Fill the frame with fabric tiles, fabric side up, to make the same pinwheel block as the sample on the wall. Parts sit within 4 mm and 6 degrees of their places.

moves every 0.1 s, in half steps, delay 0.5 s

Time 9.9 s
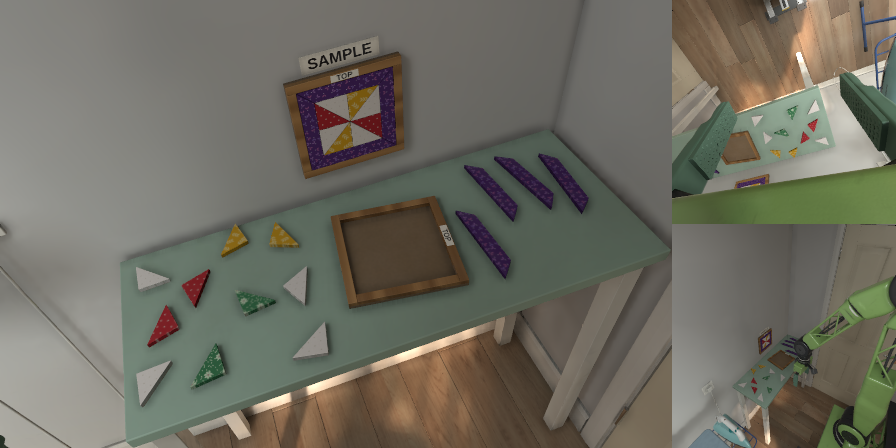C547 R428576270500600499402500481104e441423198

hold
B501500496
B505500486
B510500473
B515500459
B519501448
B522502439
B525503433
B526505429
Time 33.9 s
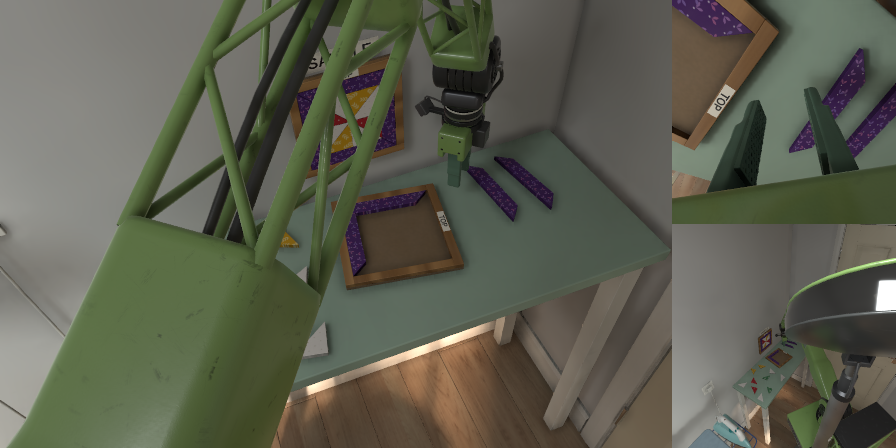C547 R541678434500600500557501582038e511531362

R529522516501516499500
R512512511501508499500
R504504504
hold
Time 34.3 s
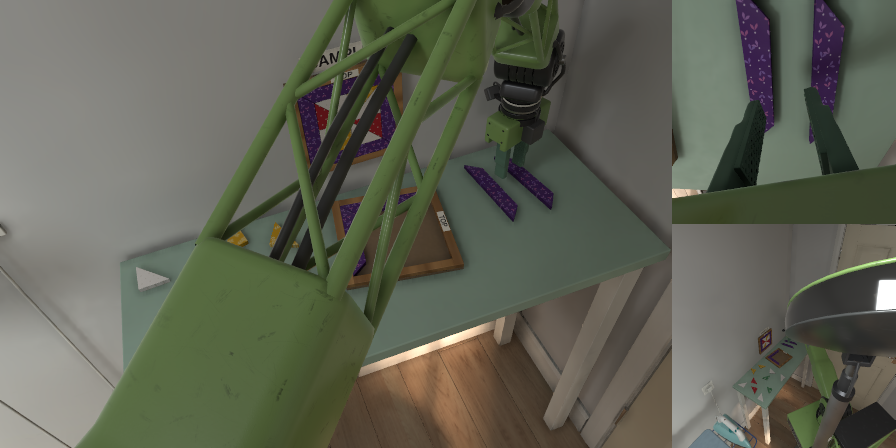C547 R564681438499600499585501553038e523545361

hold
hold
hold
hold
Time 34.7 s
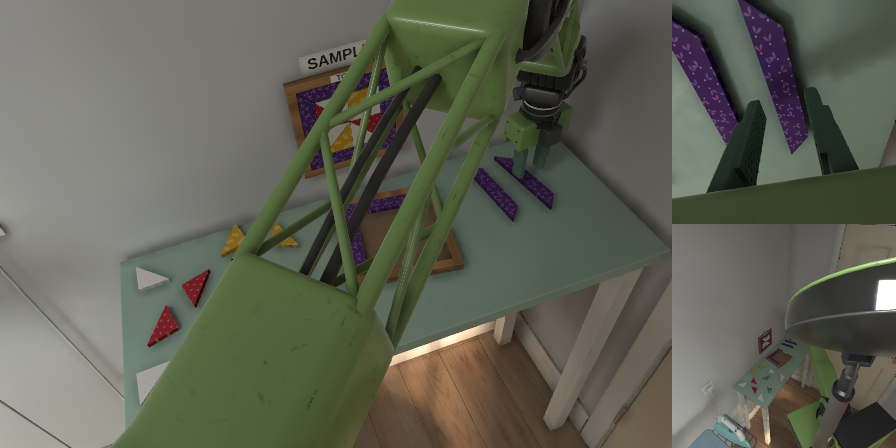C547 R570685441500600500590500543038e525551362

R497500500
hold
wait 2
R501516499
R501532496
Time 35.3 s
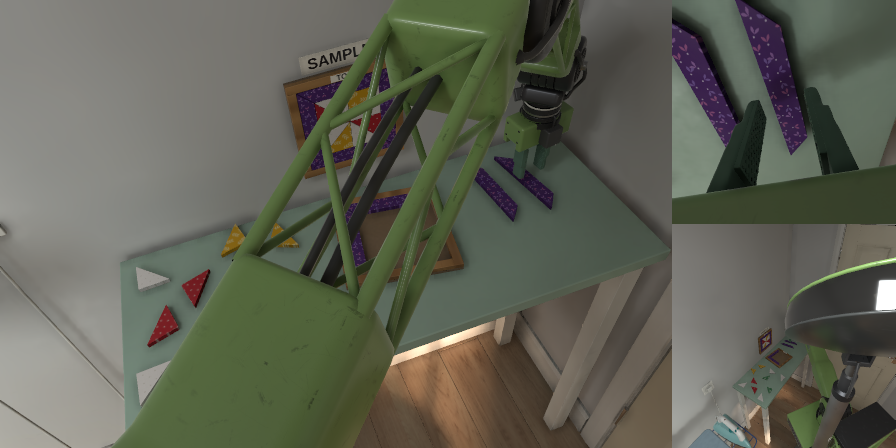C547 R570685441500600500590500543038e525551362

R503532497
R500516500500500500462
hold
R500502500
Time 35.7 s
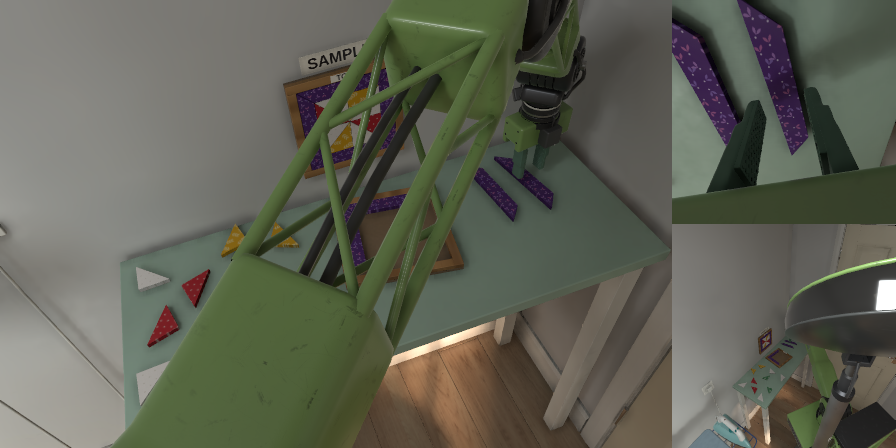C547 R570687441500600500590500543038e525552362

hold
hold
hold
R500498500
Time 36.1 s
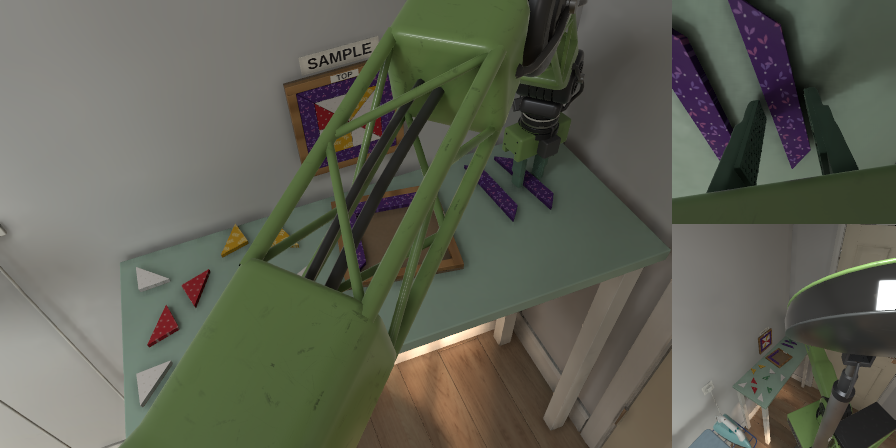C547 R570691440500600500590500543030e526555362

R499480499500498500500
R494460497500492500500
R484448493500478500500
R474452486500460500500
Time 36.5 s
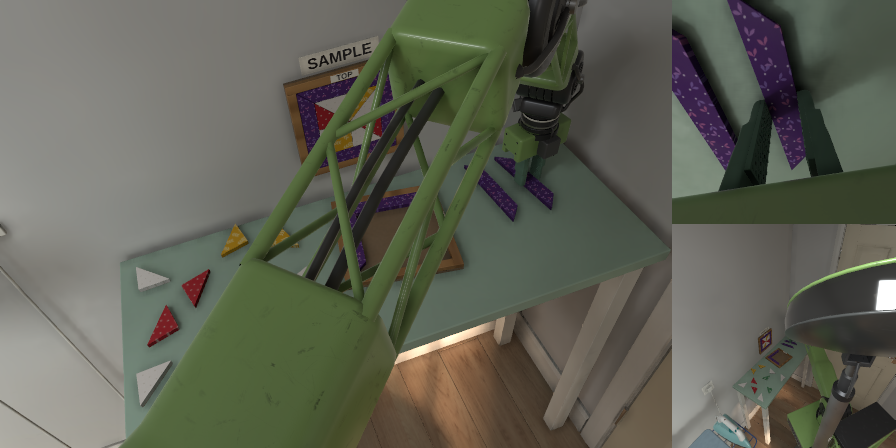C547 R570691440500600500590500543026e526555362

R464464479500440500500
R453478474499424499500
R449490473497418500500
R449498473499416501500
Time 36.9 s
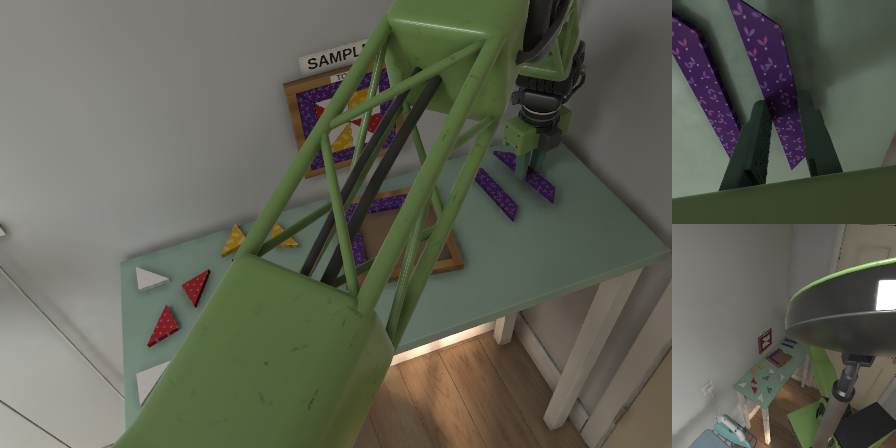C547 R569684439500600500586500550026e524548361

R449500473500416500500
R449500473500418500500
R449498473499418501500
R450500471499416501500
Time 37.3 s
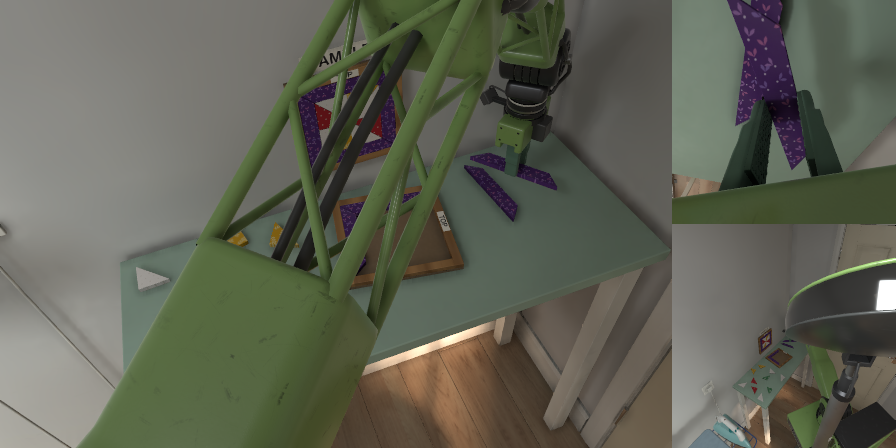C547 R559679434500600500548500588026e519536360

R449500473500416500500
R450498474500418500500
R450500471500418500500
R449502473500416500500
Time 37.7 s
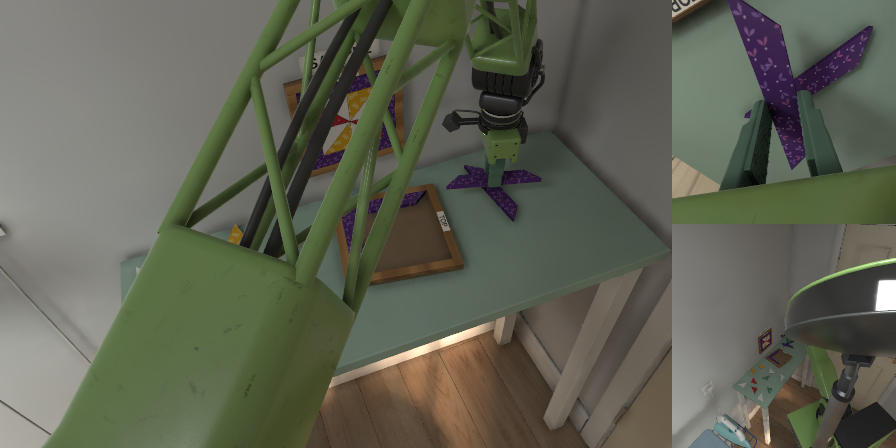C547 R547678428500600500485500599026e513529359

R447502474500416500500
R450508474497418500500
R456518474497426500500
R461524480500436500500
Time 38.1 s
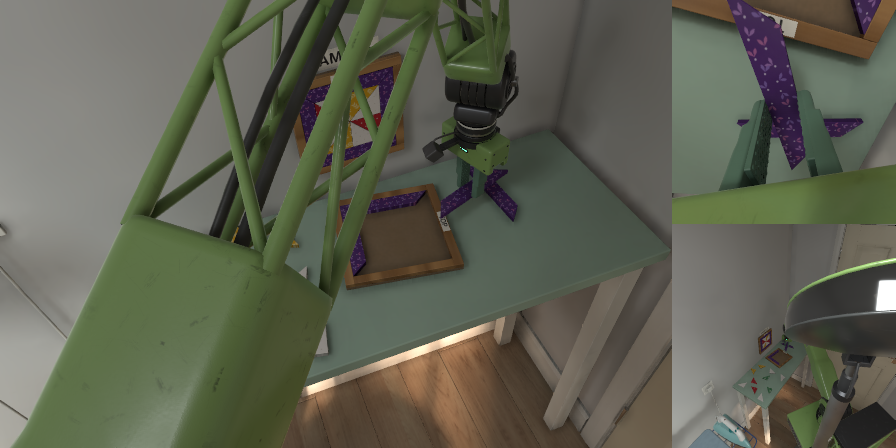C547 R536679422500600500429500570026e507523359

R471524484500452500500
R480520489500468500500
R489514495500482500500
R496508499
